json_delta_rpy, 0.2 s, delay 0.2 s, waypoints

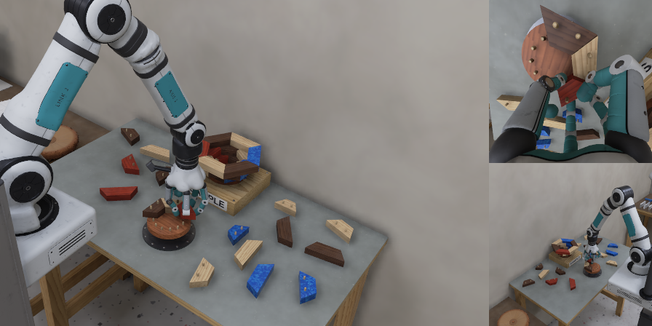R 467 -122 79, -1 1 -100, 83 -56 -1, 40, tips 0 -24 153, 26 -8 108, 18 25 150, -17 25 149, -25 -9 108. Base. Camera -464 -790 1048, 72 39 -58, 52 -85 8

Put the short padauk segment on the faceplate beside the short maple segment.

{"arm": {"position": {"x": 0.0, "y": 0.5, "z": -4.8}, "grip": 0.16, "thumb": {"thumb_x": 0.0, "thumb_y": 5.0, "thumb_z": -1.6}, "index": {"index_x": 0.0, "index_y": -0.2, "index_z": 0.9}, "middle": {"middle_x": -0.5, "middle_y": -3.2, "middle_z": -1.4}, "ring": {"ring_x": 0.6, "ring_y": -2.1, "ring_z": -1.0}, "little": {"little_x": -0.5, "little_y": -0.1, "little_z": 0.2}}, "base": {"forward": -0.3, "left": 0.8, "turn_left": 0.0}}
